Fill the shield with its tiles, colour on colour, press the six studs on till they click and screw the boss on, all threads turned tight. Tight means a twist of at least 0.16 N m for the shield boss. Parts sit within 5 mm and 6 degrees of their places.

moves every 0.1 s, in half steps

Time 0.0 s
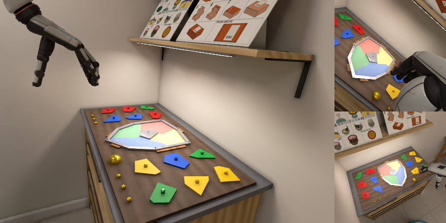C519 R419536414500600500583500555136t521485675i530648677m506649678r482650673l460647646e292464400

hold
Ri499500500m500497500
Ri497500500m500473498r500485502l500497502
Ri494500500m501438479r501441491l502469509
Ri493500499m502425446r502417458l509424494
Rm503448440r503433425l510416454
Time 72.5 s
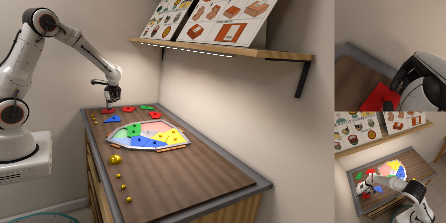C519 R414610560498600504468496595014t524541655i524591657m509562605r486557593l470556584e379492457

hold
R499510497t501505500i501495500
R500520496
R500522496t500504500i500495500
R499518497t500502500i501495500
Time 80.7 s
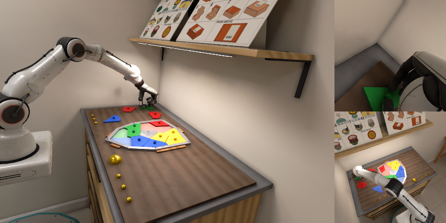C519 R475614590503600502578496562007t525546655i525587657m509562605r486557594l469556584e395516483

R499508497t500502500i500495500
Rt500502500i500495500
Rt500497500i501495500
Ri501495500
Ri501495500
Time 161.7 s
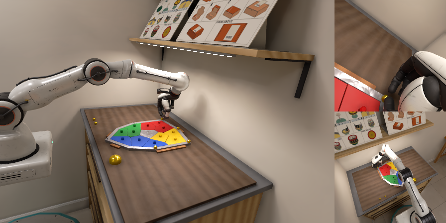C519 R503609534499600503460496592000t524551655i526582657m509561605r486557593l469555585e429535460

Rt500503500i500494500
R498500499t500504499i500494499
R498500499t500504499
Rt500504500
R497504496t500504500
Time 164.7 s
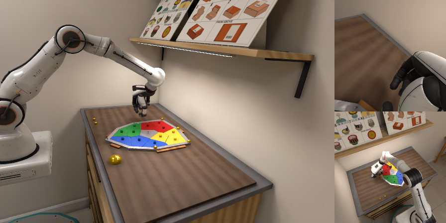C519 R463605529499600504445496583016t524540655i524594657m508561605r486557594l470555584e404503453

R369498479498482504500
R369498479498484504500
R368498481498484504500
R371500480499482502500
R372502481498482504500
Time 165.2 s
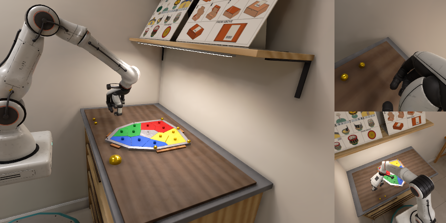C519 R428606523499600503433497574016t524540655i524594657m508561605r486557594l470555584e384490447

R381510481500484504500
R404520486501488503500
R429526488500492504500
R452524493498494504500
R477512497501496503500
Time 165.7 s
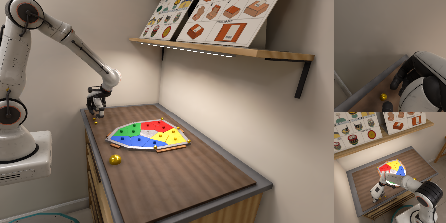C519 R404611520498600502425497567016t524540655i524594657m508561605r486557594l470555584e374487443

R490504497
hold
hold
hold
R501498498
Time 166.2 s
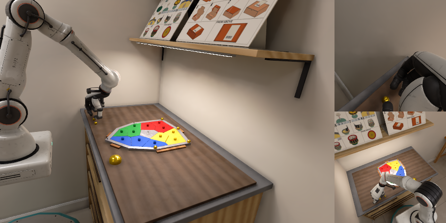C519 R403612520497600503425496566016t524540655i524594657m508561605r486557594l470555584e374487443

R503498499
hold
hold
hold
R500510496t500505500i501494500
R500520496
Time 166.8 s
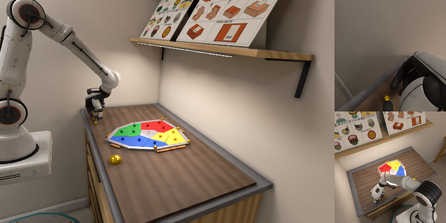C519 R403613520497600503425496566012t524543655i525591657m508561605r486557594l470555584e375487444

R500522496i501494500
R499518497t500502500i501494500
R499512497i500494500
Rt500502499i500494499
Rt500503500i500495500
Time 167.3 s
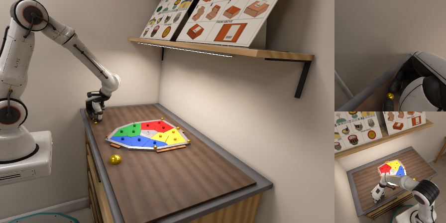C519 R403616520497600503425496566004t525547654i526583657m508561605r486557594l470555584e377488445

R499502497t500504500i501495500
Rt500504500i501495500
Rt500500499i500499499r500500499
Rt500500499m500500497r500500497l501501497
Rm500500496r500500496
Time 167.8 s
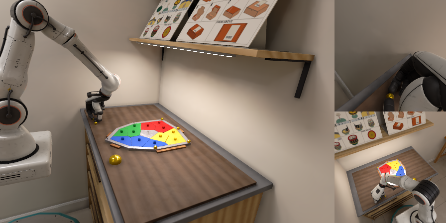C519 R403616520497600503425496566002t524548654i526581656m509562603r486557592l470556583e377488445

R499498497t500502500i500498500m500500496r500500496l500501497
R499492497m500500497r500501497l500500498
R502484496
R513476496
R530472495500502500500
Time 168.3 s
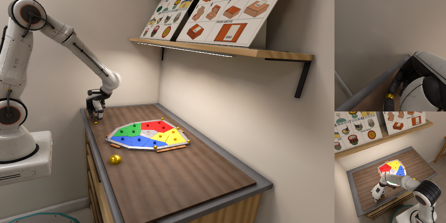C519 R405613519497600503425496566002t524548655i526581657m509562599r486558588l470556580e376487444

R552468495500504500500
R572466492500506500500
R592470491500508500500
R605480489498510499500
R609492489498510499500
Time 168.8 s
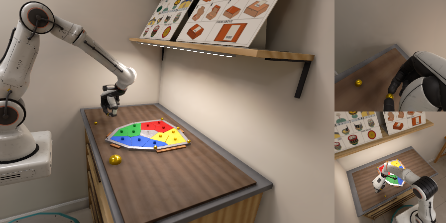C519 R428606518497600503430496571002t524548655i526580657m509562599r486558588l470556580e383489445

R611498490498510499500
R609500489498508499500
R607502490501508498500
R595508491501508498500
R581512492499508497500
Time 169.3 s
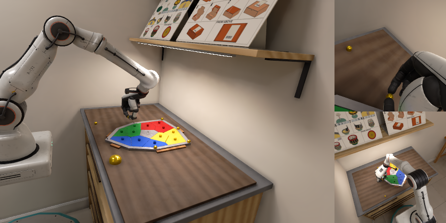C519 R457607515496600503436495577002t524548655i526580657m509562599r486558588l470556580e400498448

R559516495
R538516497
R517510498
R504502497501502498500
hold
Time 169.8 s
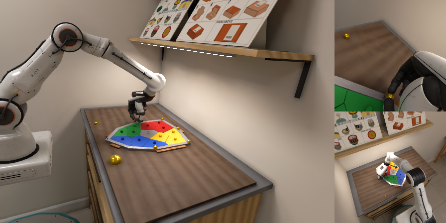C519 R464610515496600503437495578002t524548655i526580657m509562599r486558588l470556580e407503450

hold
hold
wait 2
R497498501t501503499i500498499m500500499r499500499l500500499
hold
hold
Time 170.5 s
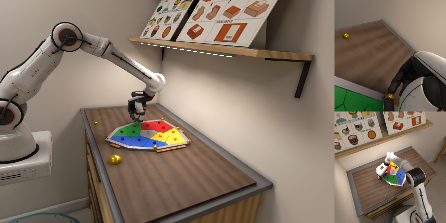C519 R464610515497600503438496578001t524548655i526580657m509562599r486558587l469556579e407503450

hold
R492500494
R487502491501500498500
R490502493
R496502495
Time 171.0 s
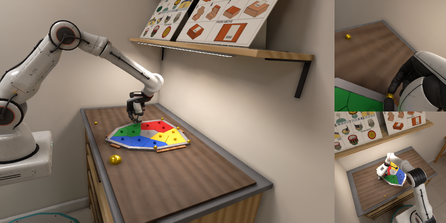C519 R462610514498600504438496578001t525548655i526580657m509562598r485558587l469556579e405502449

R499506497
R499506497
R498506499
R498504499
R498502499
